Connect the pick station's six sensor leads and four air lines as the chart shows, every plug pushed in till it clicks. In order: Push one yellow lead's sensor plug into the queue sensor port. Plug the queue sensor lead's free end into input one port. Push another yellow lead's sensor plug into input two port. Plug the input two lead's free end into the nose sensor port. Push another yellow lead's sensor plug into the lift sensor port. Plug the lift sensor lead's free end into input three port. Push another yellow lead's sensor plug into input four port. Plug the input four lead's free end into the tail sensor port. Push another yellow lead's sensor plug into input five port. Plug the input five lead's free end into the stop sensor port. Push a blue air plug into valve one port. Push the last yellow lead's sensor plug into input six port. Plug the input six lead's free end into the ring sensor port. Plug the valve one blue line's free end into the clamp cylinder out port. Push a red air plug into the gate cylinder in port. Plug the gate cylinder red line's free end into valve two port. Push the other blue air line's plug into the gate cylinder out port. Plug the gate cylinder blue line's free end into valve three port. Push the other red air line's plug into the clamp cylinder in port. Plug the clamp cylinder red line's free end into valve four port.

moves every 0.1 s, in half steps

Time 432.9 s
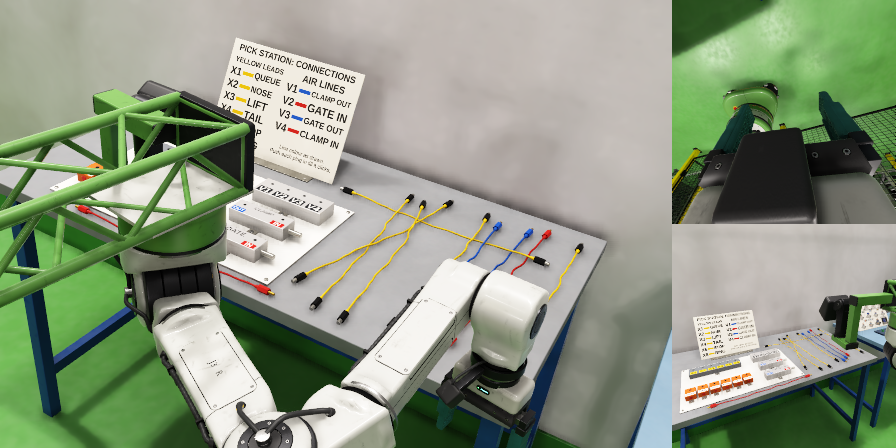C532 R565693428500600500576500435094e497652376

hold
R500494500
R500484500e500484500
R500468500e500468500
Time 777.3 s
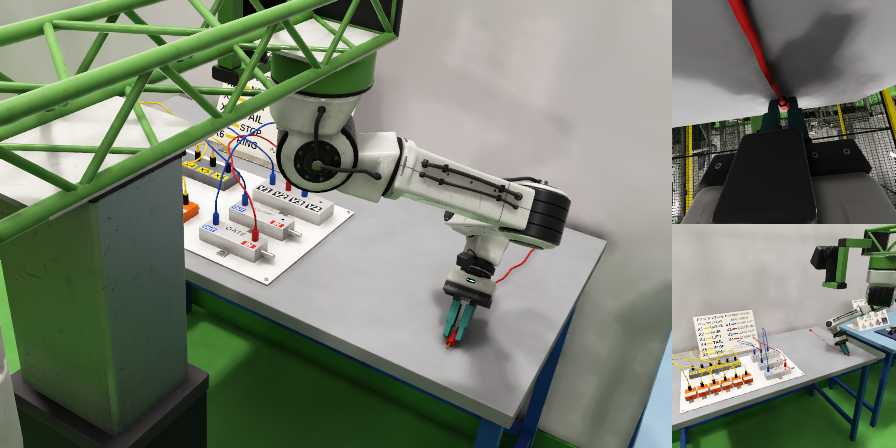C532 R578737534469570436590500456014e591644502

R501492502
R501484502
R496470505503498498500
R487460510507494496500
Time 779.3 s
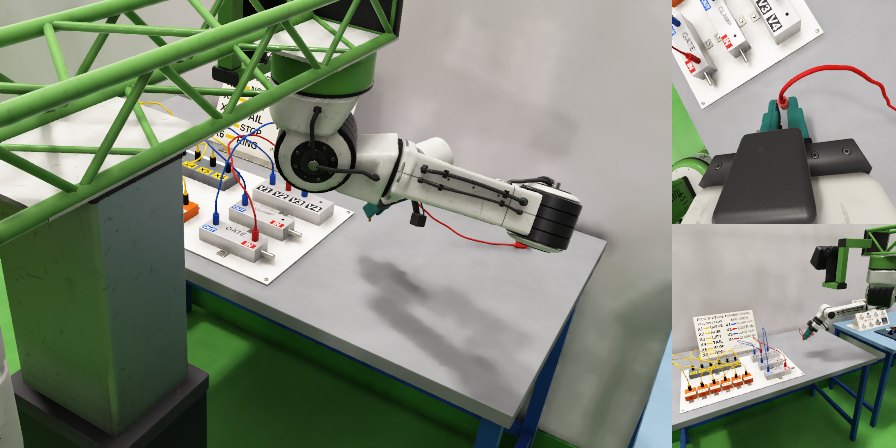C532 R537706600463580547579501562014e593641496

R399450550515462514500e499476577
R392452538511464510500e494474585
R392468533507468508500e487488584
R400488535506474506500e477508583
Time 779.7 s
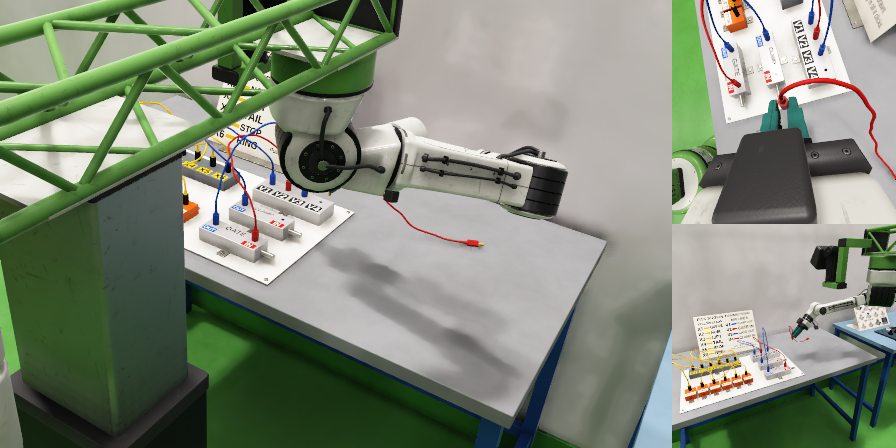C532 R512697610443572540558500582014e591637513

R410516536503482505500e470526575
R420538538502490503500e465540567
R432558535501496502500
R442568532
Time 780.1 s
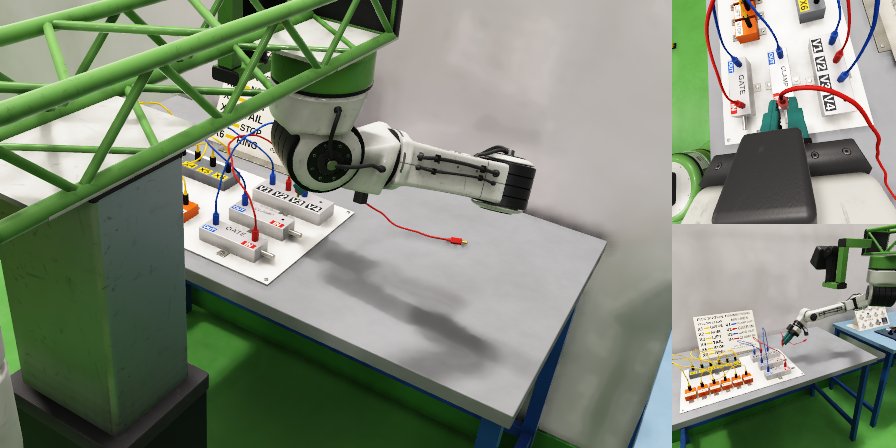C532 R496706618439570536552501586014e584645528

R455568526
R467562519
R483548510
R491534505
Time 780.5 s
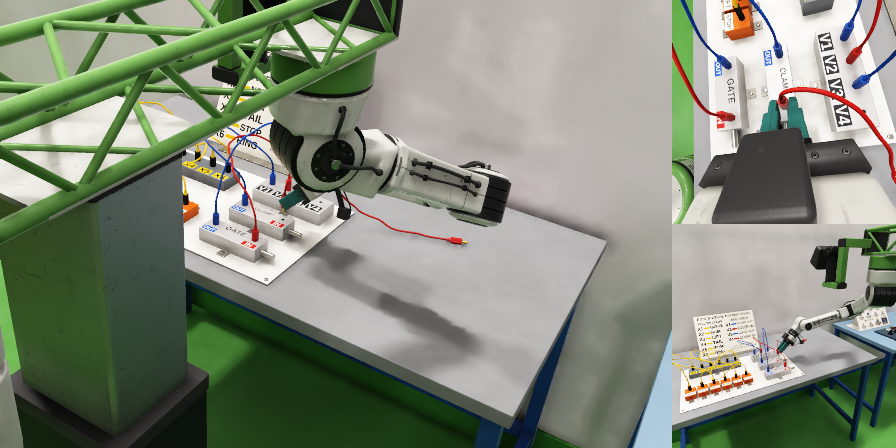C532 R490718621439570537552500586014e576655533

R498518501
R500508500
hold
R500500500
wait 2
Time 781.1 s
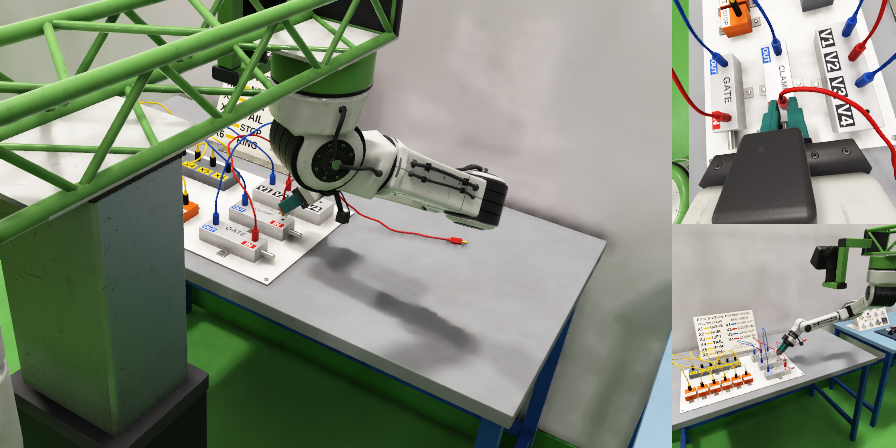C532 R490719622439571537552500585014e575657533

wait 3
R500506500
R500512500
R500512500
R500508500
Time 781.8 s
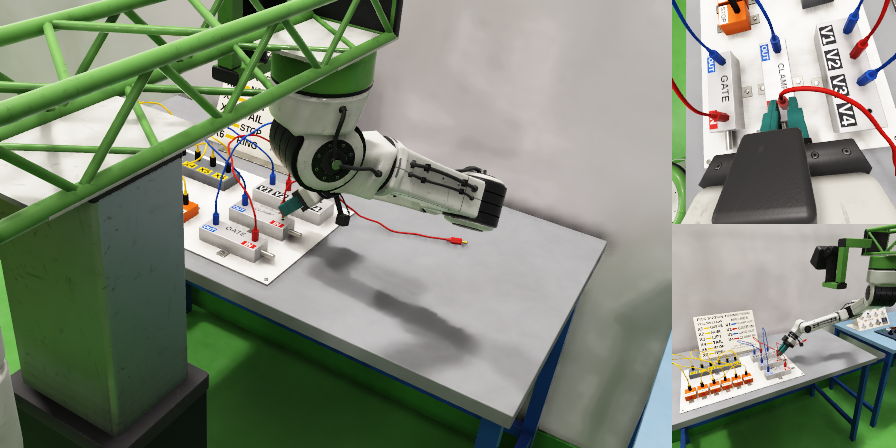C532 R490721622439571537552500585014e575658533

R499506498
R499508498
R500508500
R500508500
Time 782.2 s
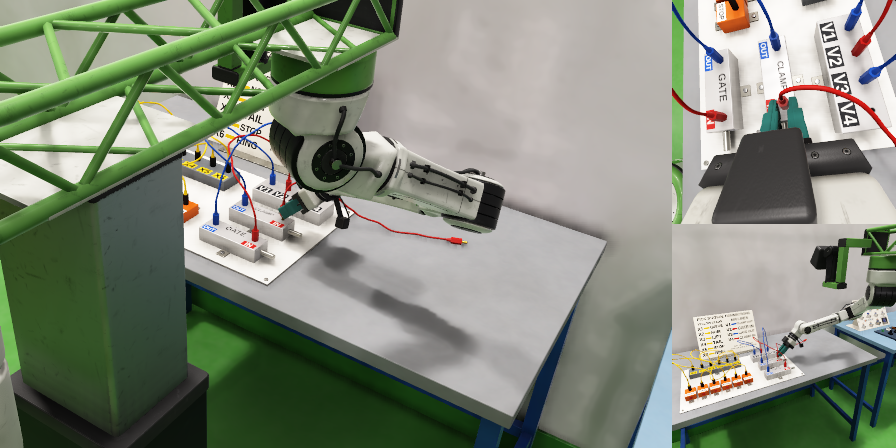C532 R490723622439570537552500585014e574659533

hold
hold
hold
R500512500
R500522500
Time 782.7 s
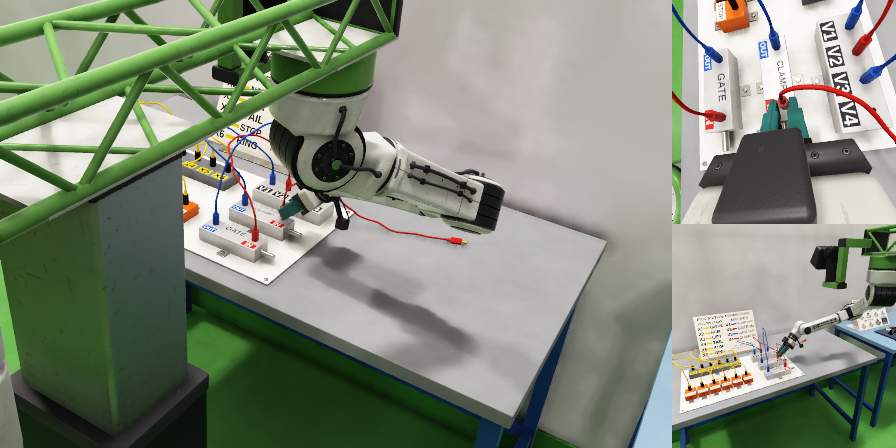C532 R490724622439570537552500585014e574659533

R500526500
R501526497e495504503
R500524500e496504505
hold
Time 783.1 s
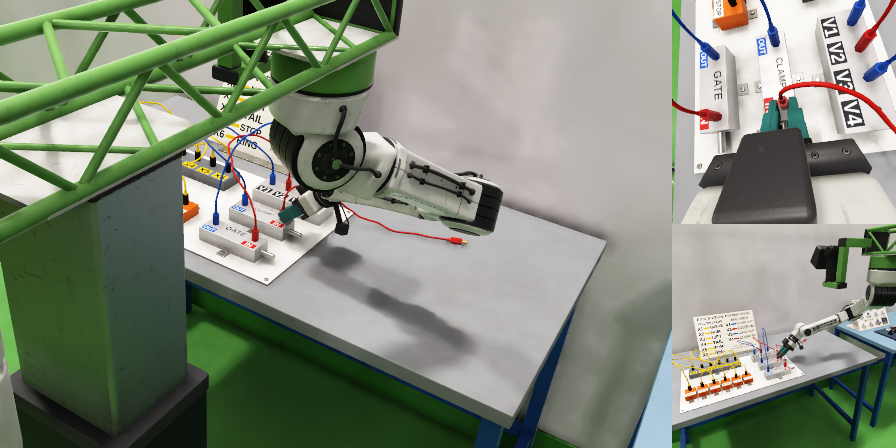C532 R490726622438569538552500585014e574660533

R502510499498500497500
R502504499
R502500499
R500498500
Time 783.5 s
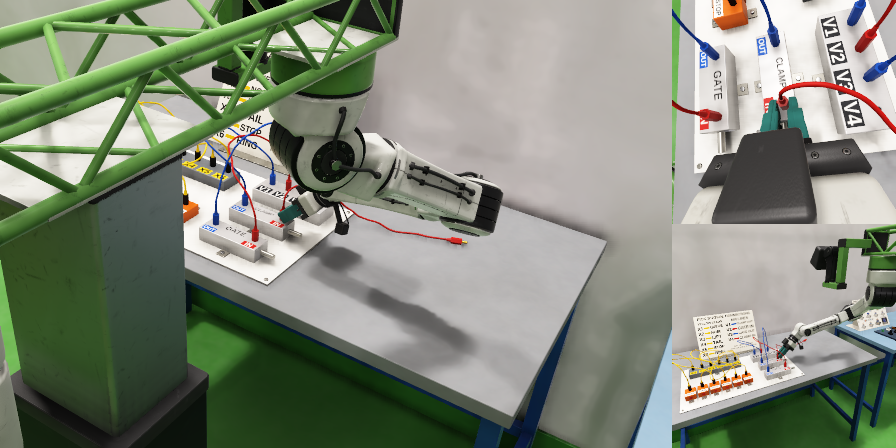C532 R489726622439569537552500585014e574660533

hold
hold
R502496499499500498511
hold
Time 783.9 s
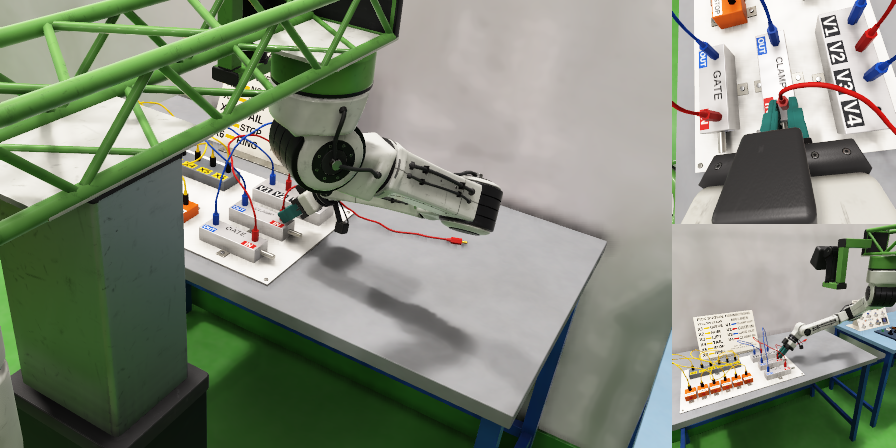C532 R489726622439570537552500585014e574660533

hold
hold
hold
hold
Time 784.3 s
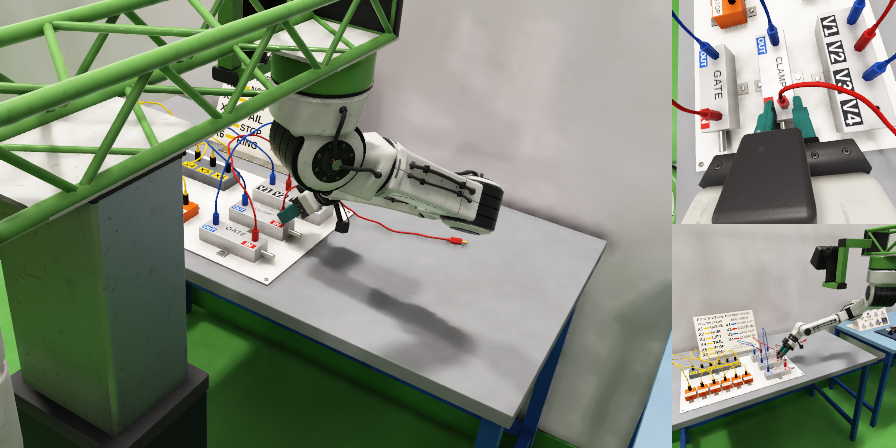C532 R490726622439571537552500585025e574659533

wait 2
R502496496
R508490493
R521476488501500502500
R535462480
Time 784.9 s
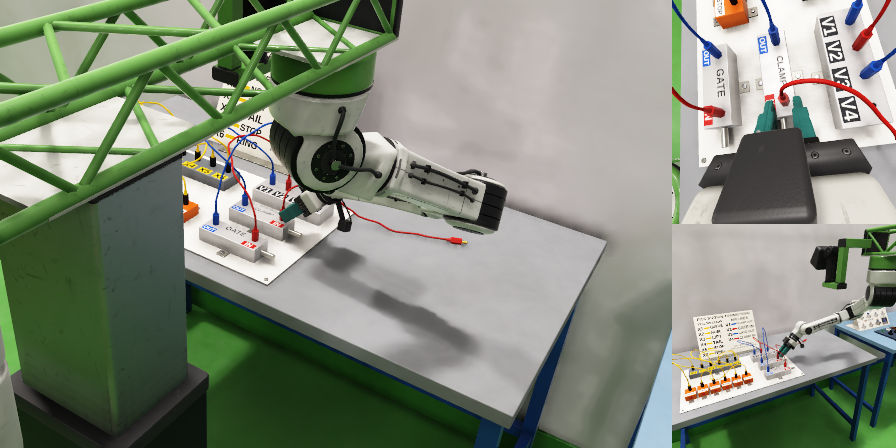C532 R492723620439570537552500585025e576658531

R547444470
R559432463
R568422462498498497500e552414458
R576416467495496491500
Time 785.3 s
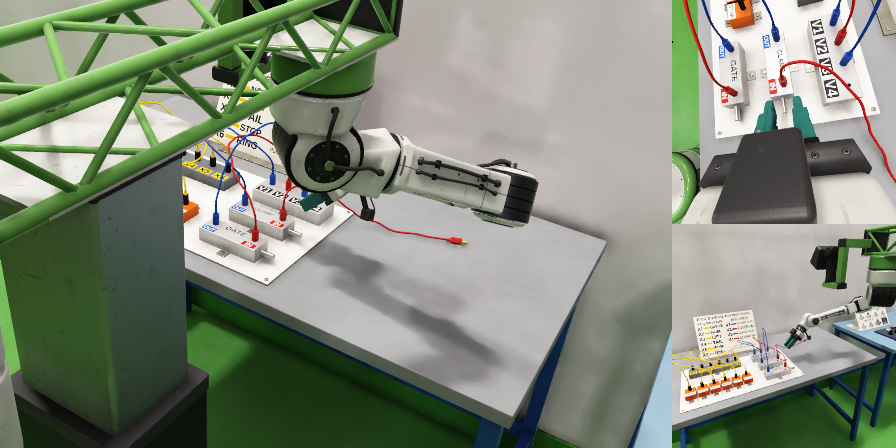C532 R502712614439570537552500585025e586645522

R580414479487494482500
R584416493481492472500
R588428509476488459500
R594444522471486447500e474370575
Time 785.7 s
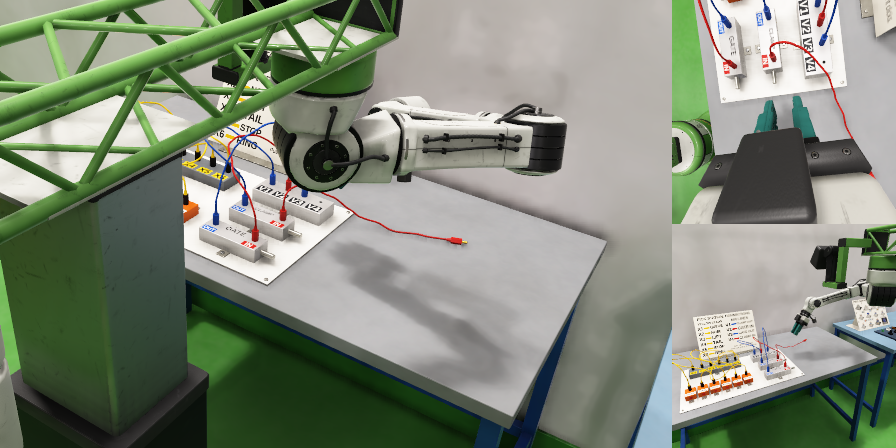C532 R522693611454585525547500588025e590620524

R594466531469484439500e454382592
R597486536469484435500e438412601
R600510536471484431500e429446604
R600528536473484430500e423474603
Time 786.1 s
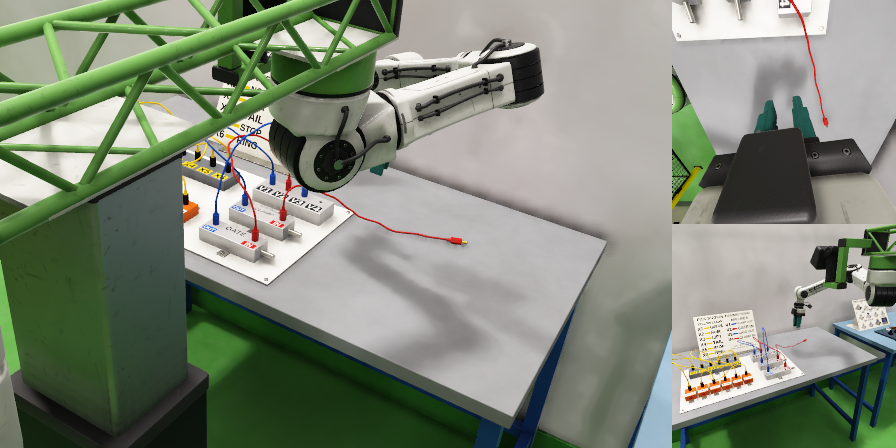C532 R543690618496600502537500593025e579601543

R597546536476484431500
R595558535479484433500
R588574532483486438500
R579584528485486442500
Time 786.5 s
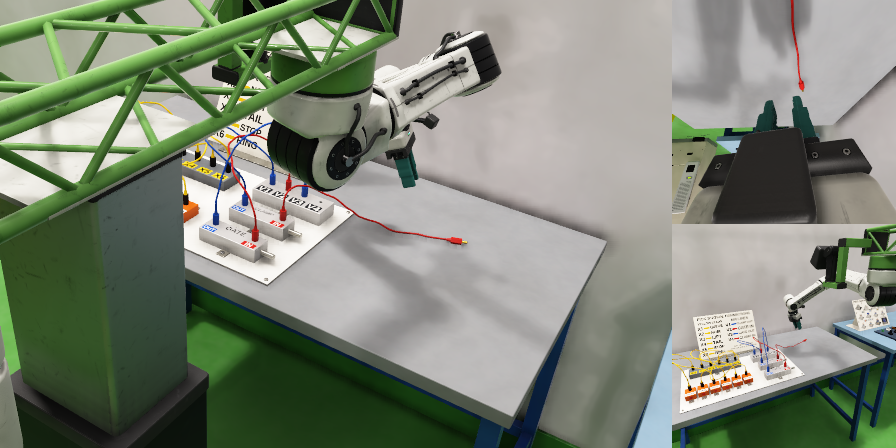C532 R563702625541590488527501596025e565607561

R565586524490488450500
R552580518493490460500e474640511
R539562512495494471500e485632495
R528546504498496480500e485586495
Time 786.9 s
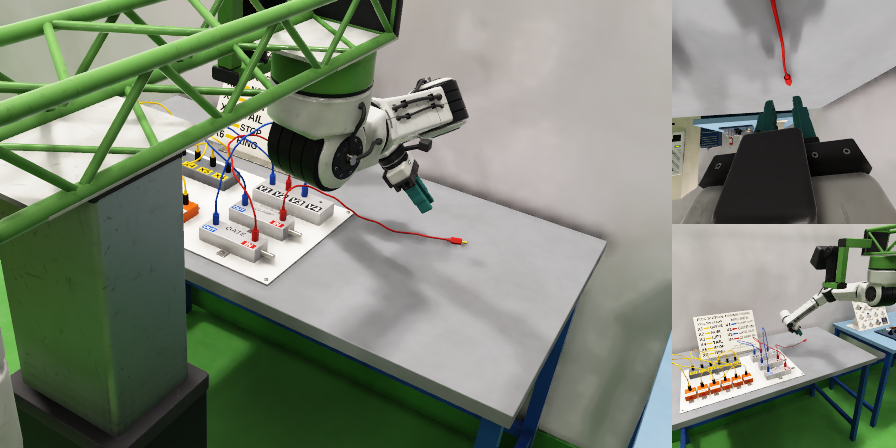C532 R575718628565574485521501598025e557631566

R513520506500496488500e487536501
R504512500
hold
hold
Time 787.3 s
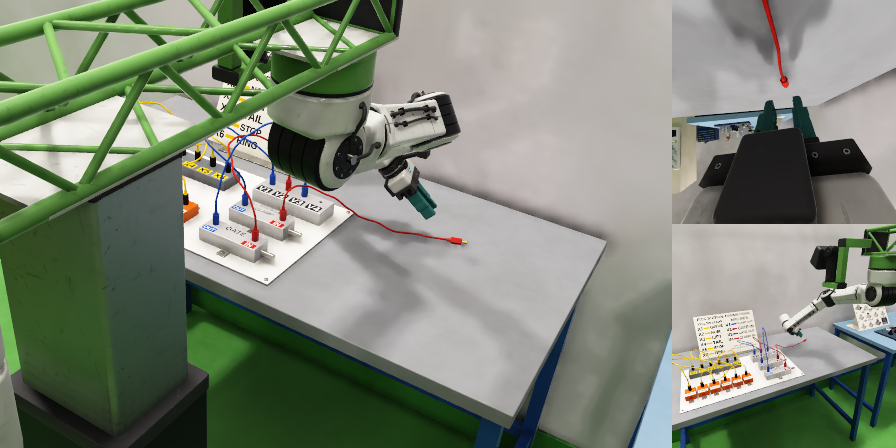C532 R576721629569571486519501598025e555636566

R500500500
hold
hold
R509504499
R519512496
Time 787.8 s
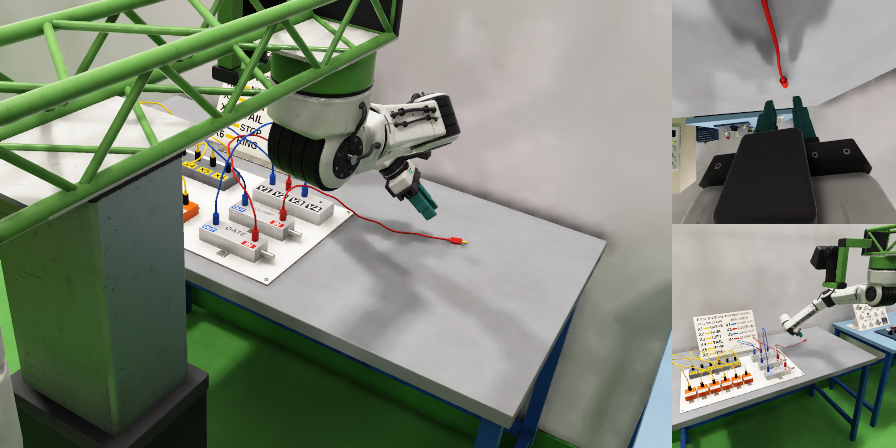C532 R578722629569571486519500598025e555636566

R537524492500498500500e512530481
R551534491500496500500e516540472
R560544488501496502500e513538479
R557544490e505538481
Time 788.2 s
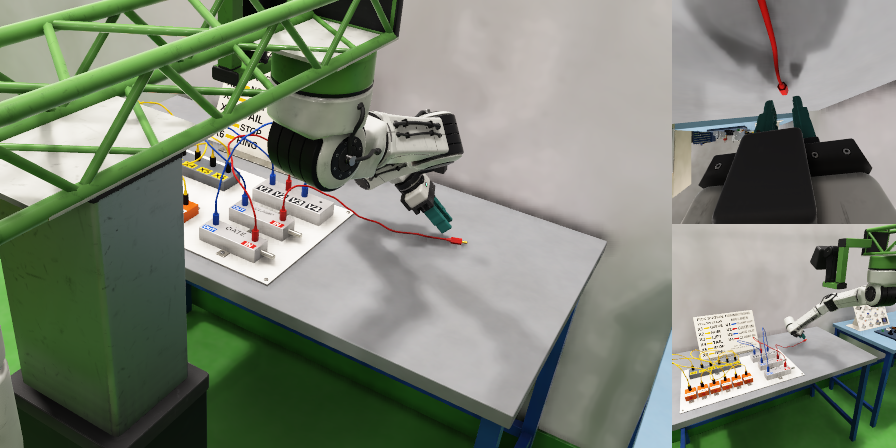C532 R588730627569571488517500598025e558643562

R542540492502496499500e501542481
R525534492e497536488
R512522497
R504512500500500500500
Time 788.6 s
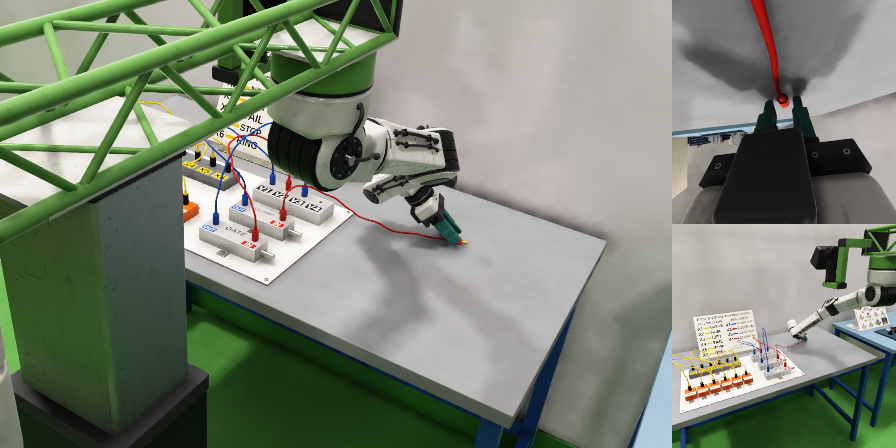C532 R594736626570571489516500599025e557650559

R500506500
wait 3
R500498500500500500474
hold
hold
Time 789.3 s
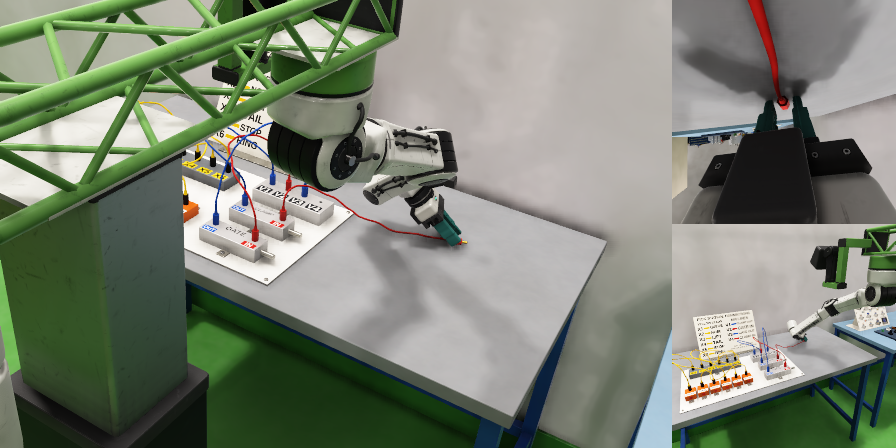C532 R594737626570571489516500599025e556651559

hold
hold
hold
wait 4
R499494498
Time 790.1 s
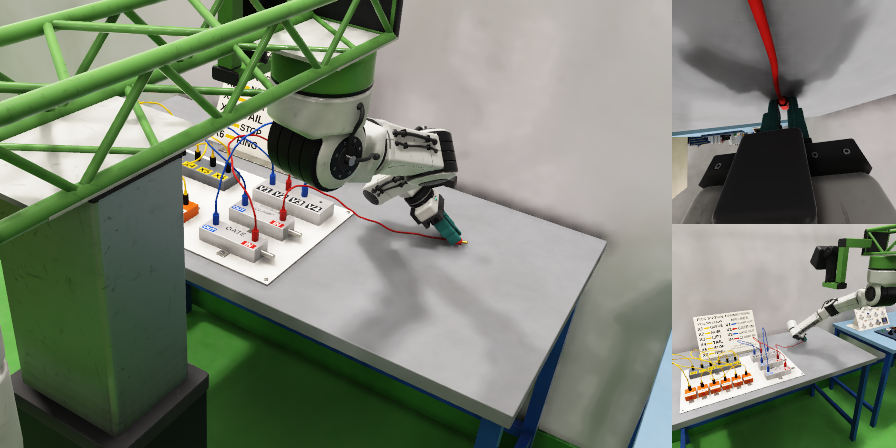C532 R593737626570571489516500599014e556651559

R496486500
R490472503500500504500
R481464507501500509500
R463462512503500517500
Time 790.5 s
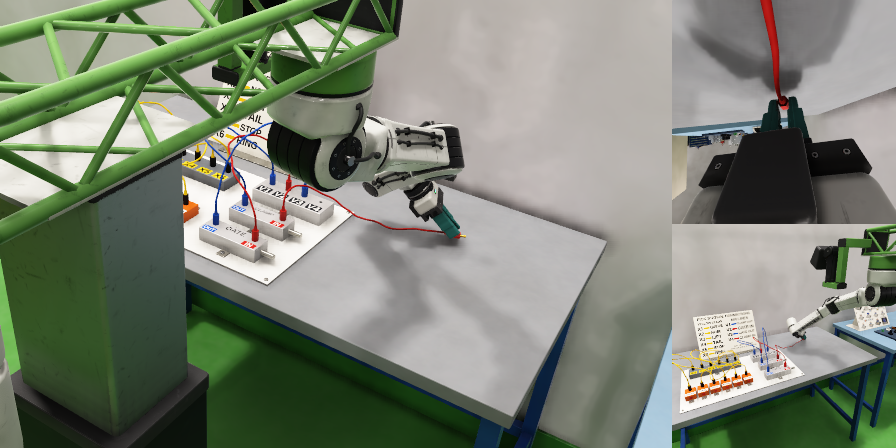C532 R591732627567573489516500599014e559647559

R442462520505502529500
R422466525507502544500
R410466529509502555500e523470491
R403464529510502564500e523474489
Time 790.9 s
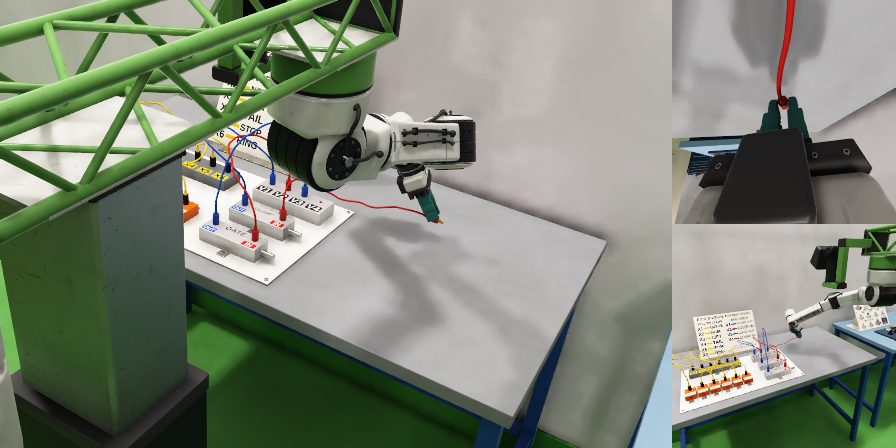C532 R579725631548587492516500599014e564641557

R401456525511502570500e527482482
R404446522512502572500e529490474
R406436518512502572500e526496473
R405434516512502572500
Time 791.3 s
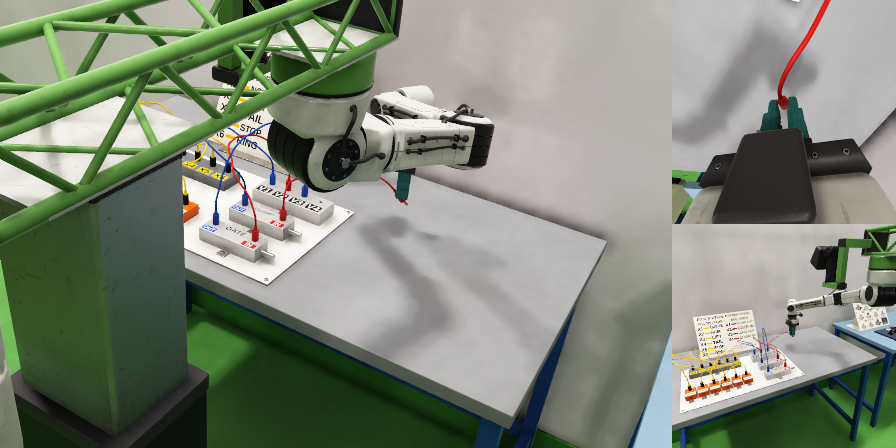C532 R556713637495600500518500598014e570638552

R402438518515502573500
R398452520514502571500
R397468521512500565500e486542496
R398492523511500554500e475546505
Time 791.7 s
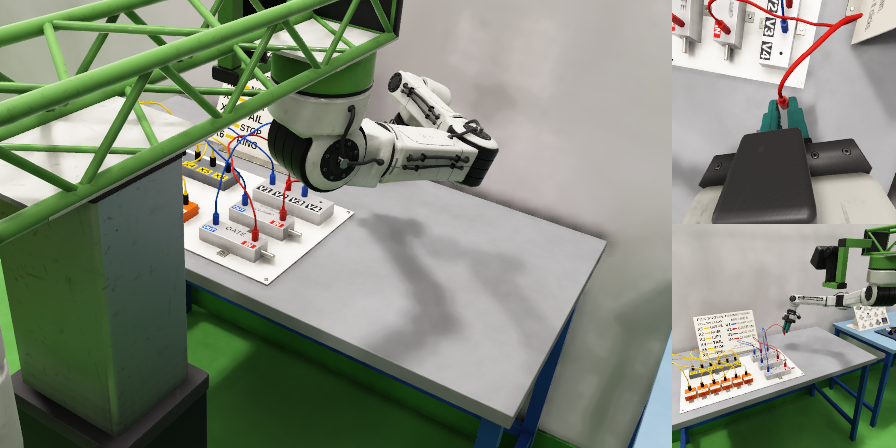C532 R535703641448585509518500598014e570644549

R404514522508502542500e467550508
R415538517505502529500e461552513
R432550514503500517500e460542514
R449554509502500508500e466532513
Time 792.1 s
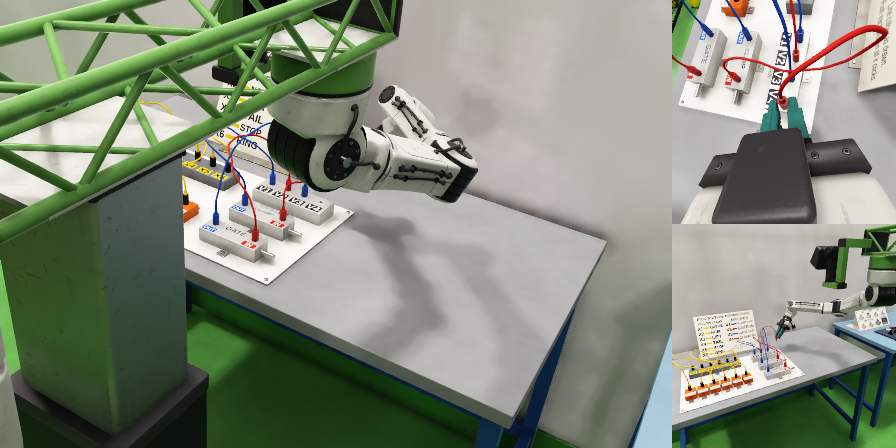C532 R517709645430570513519501598014e562654552

R466550506
R483540503
R491530501
R498516501
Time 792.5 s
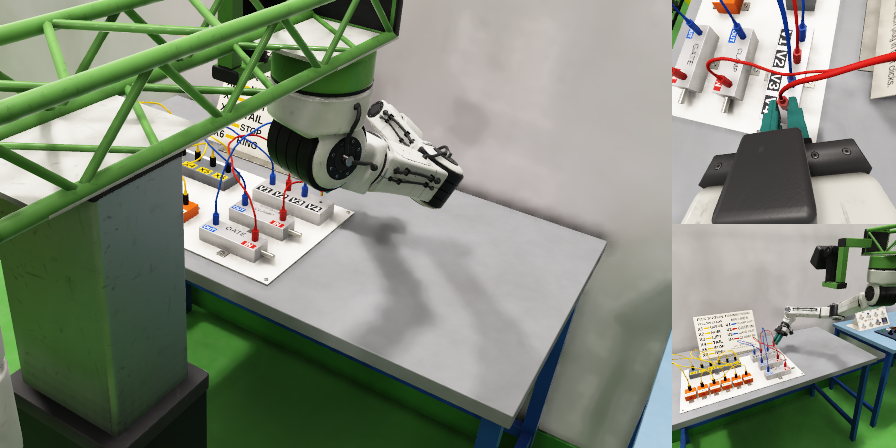C532 R512718646429570514519500598014e557658554

hold
R500500500
hold
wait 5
R502506499
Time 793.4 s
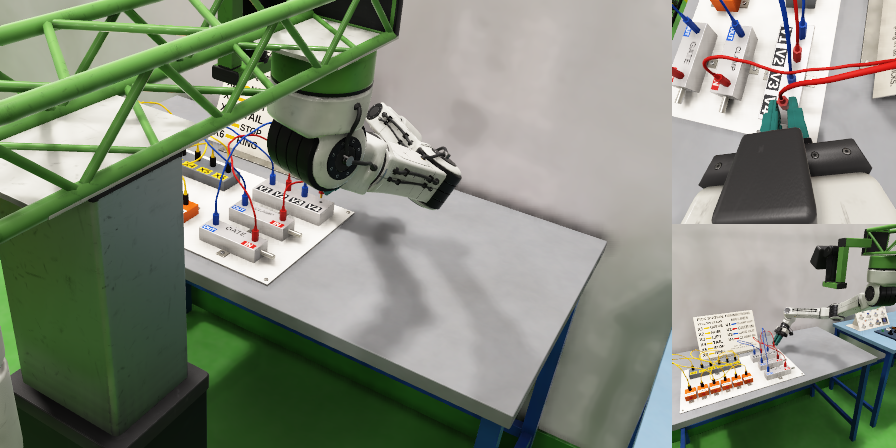C532 R512719646430570514519500598014e557658554

R502512499
R500512500499500503500
R500508500
R502506499500500500500
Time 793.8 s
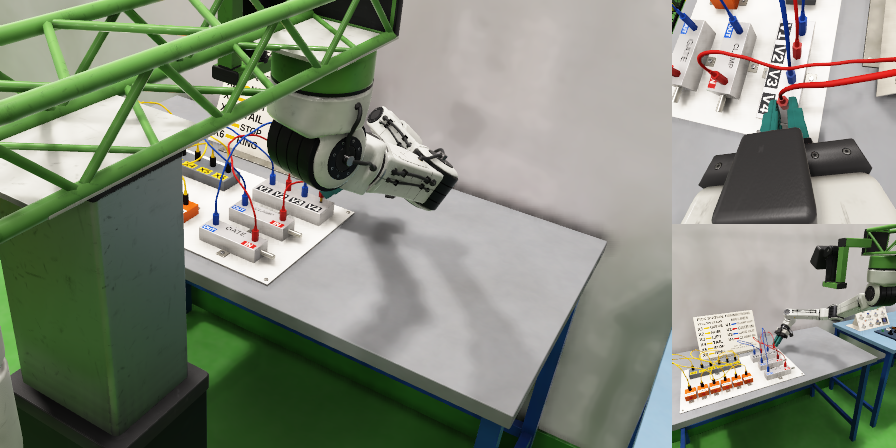C532 R512722646429569513519501598014e556659554

R499506498
R499508498
R500508500
R502506499
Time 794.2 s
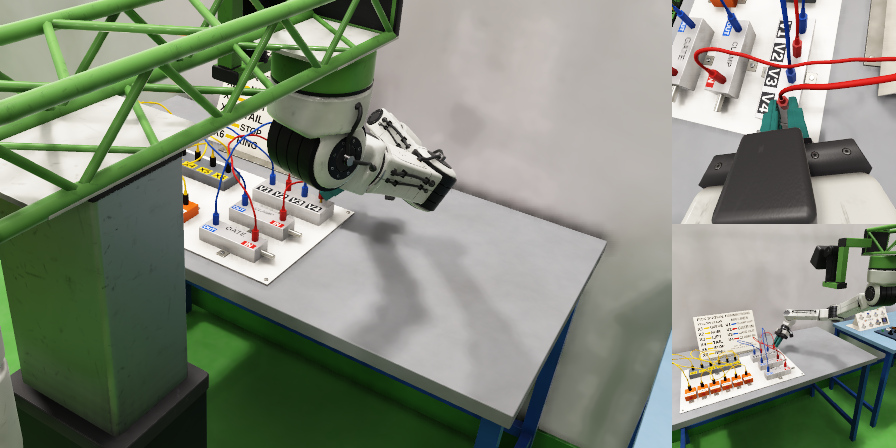C532 R512723646429569513519500598014e555660554

hold
hold
hold
R501512497
R501520497
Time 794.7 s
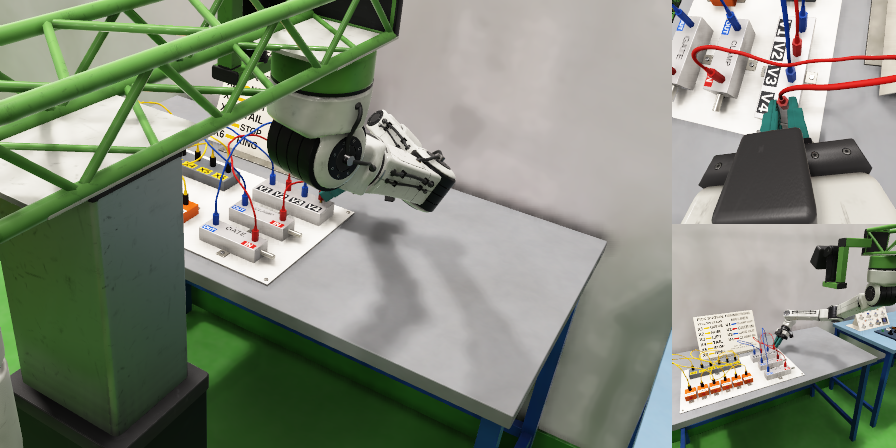C532 R512724646429569514519500598014e555660554

R501526497
R501526497
R501526497
R501516497
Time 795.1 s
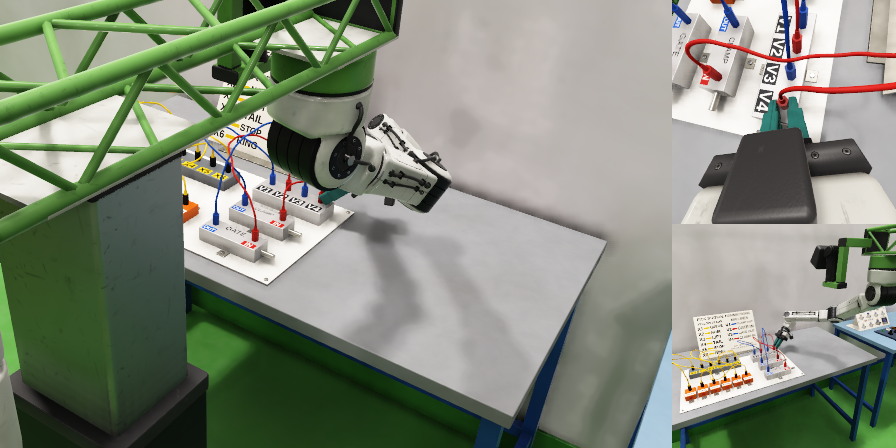C532 R512726646428568514519500598014e553661555

R501510497
R501504497
R502500499
R502496499
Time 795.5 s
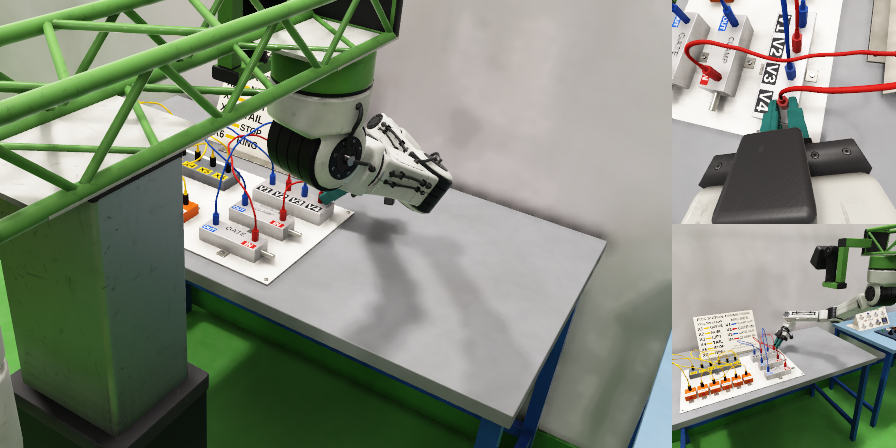C532 R512726646429569514519500598014e553661555

hold
hold
R502496499500500500511
hold
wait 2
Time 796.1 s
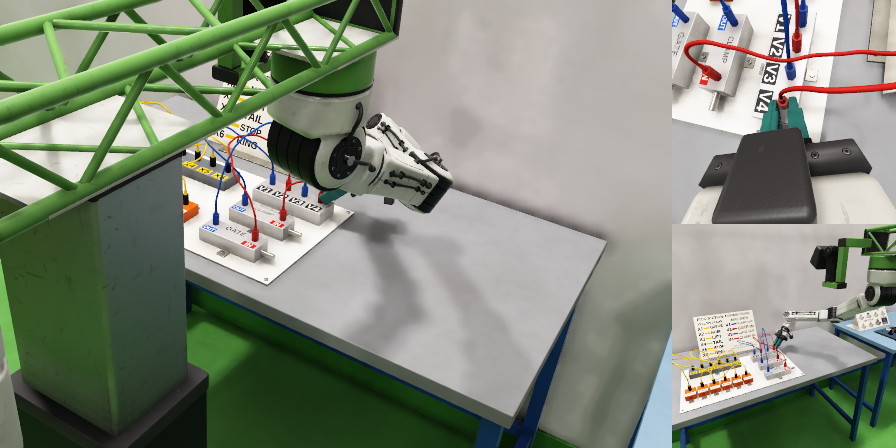C532 R512726646429569514519500598014e554661555

hold
hold
hold
hold
R503496498e507492500
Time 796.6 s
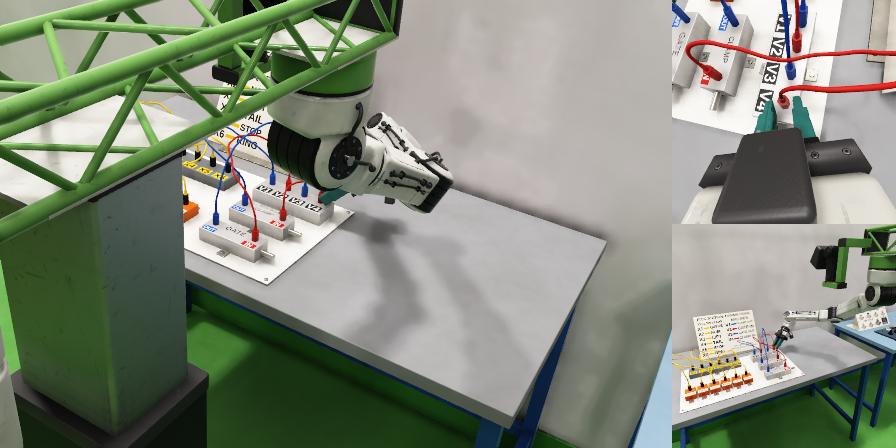C532 R512725645429569514519500598025e554661555

R510490497
R523478496
R534468494
R550452490
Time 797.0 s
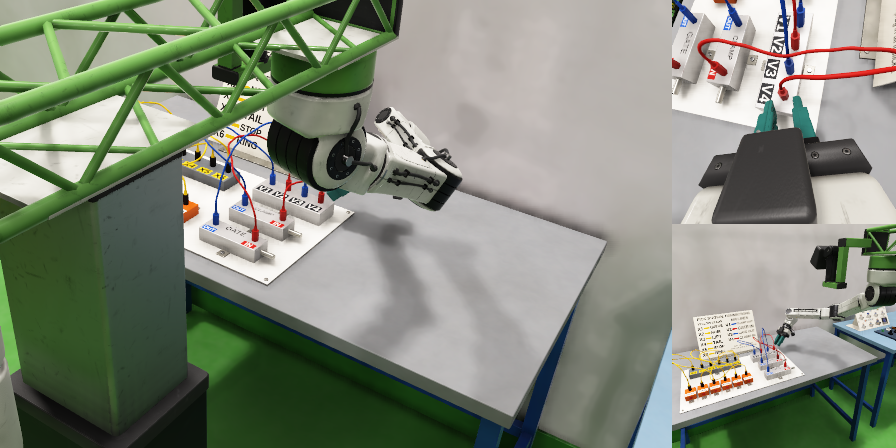C532 R518720644429569514519500598025e557659553

R560440488
R571430486
R574424484499500498505e544458484
R570416485497500495500e544450484
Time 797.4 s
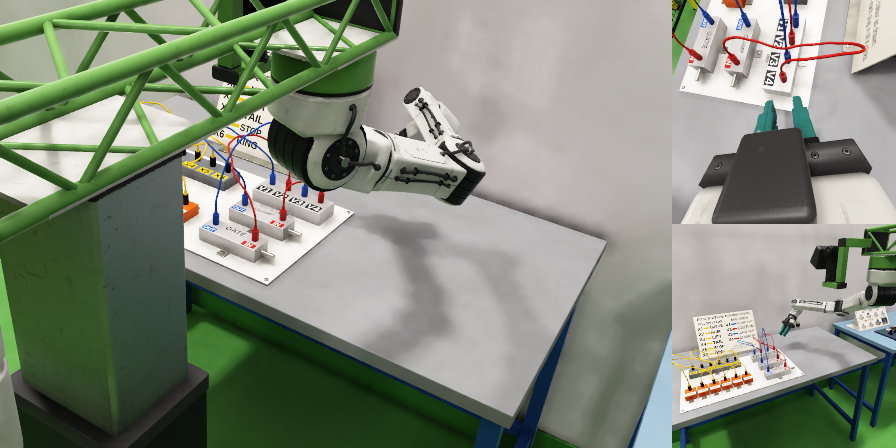C532 R533705642430570514520500598025e566652549

R560412488497498490514e537446488
R544410493498498485500e533442492
R531410493495500480522e529436497
R518418494494500478500e522438501
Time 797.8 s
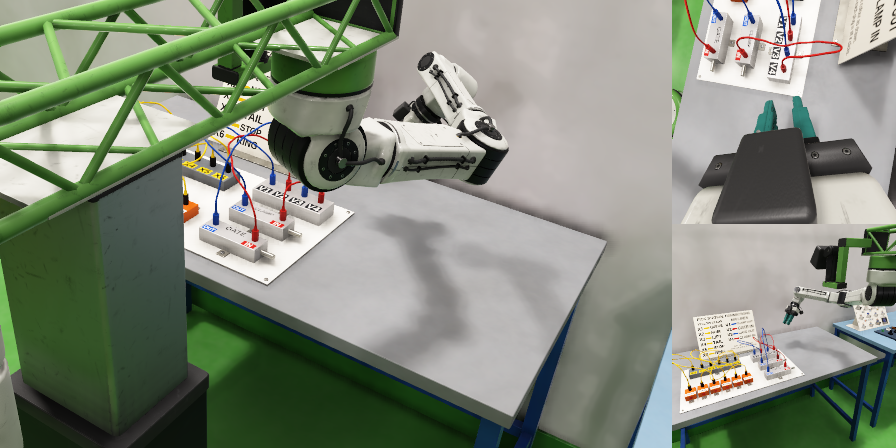C532 R541688640437577512519501598025e574640547

R506432499495500480524e512448505
R502454499498500485500e507462505
R500472500498500489500
R500488500
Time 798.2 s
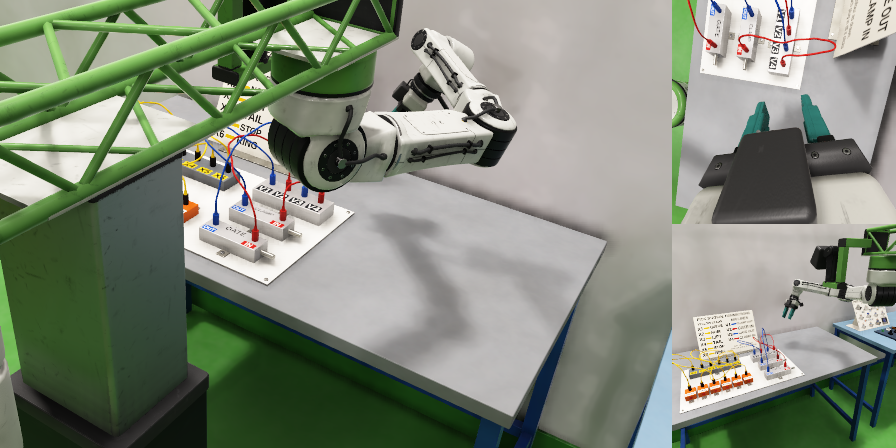C532 R542677640448585510520500598049e576631547

hold
hold
hold
hold
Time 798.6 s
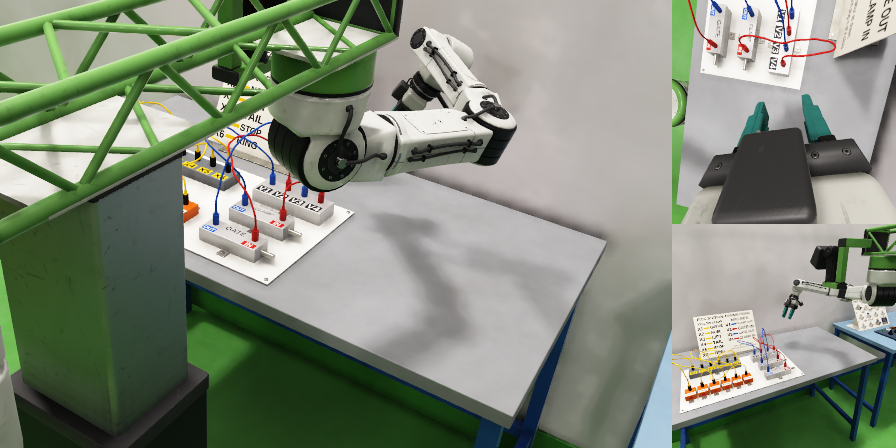C532 R542677640448585510519501598049e576631548

R500498500
hold
hold
hold
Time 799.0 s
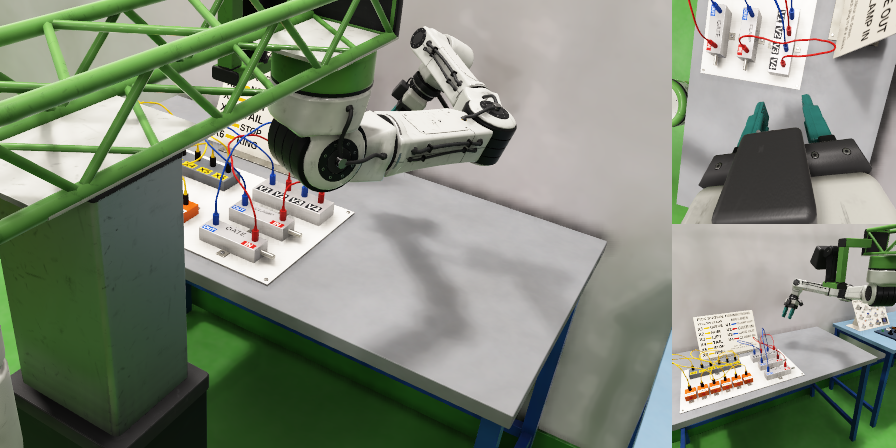C532 R542677640447585510519501598049e576631548

done
